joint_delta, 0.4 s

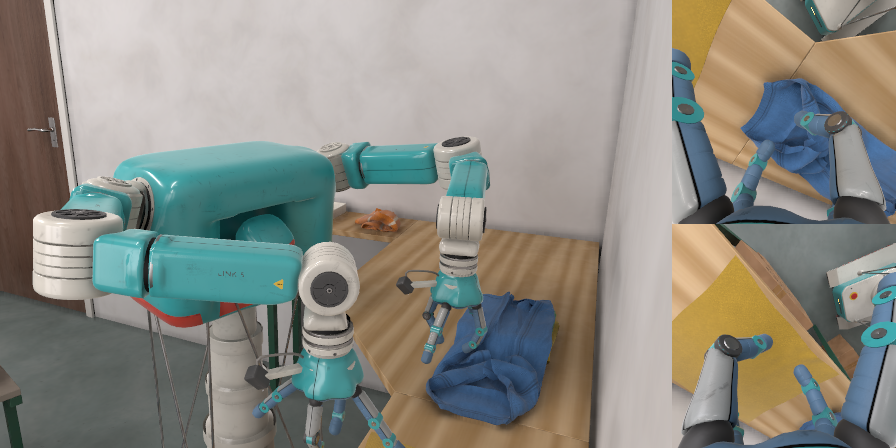R joints 88 53 -79 82 97 -85 -66, 542 -242 117, 0 -1 -100, -39 92 0, 35, tips 0 -24 123, 96 0 108, 0 24 123, -92 0 112. L joints 98 33 -85 77 -79 81 -110, 518 78 119, 0 0 -100, -99 -13 0, 33, tips 0 23 123, 96 0 108, 0 -23 123, -97 0 108. Torso joints 371. Base. Camera 957 -653 564, -67 69 -28, 72 70 0

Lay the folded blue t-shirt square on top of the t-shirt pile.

R500500500501500500501501i499500500m500500500r496500496 L500502500503500499502501t500500500i499500501m500500500r500500500 B526491630
